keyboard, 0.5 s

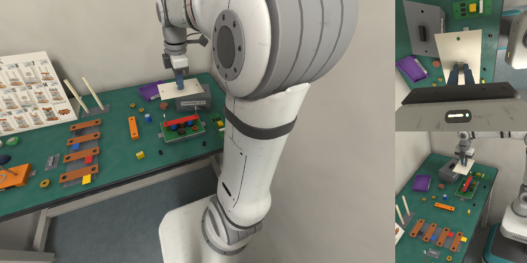R -66 338 509, 0 100 1, 31 1 -95, 13. Camera 555, 0 77 64, 100 0 0

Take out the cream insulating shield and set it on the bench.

> d10 f22 w111 e5 x13
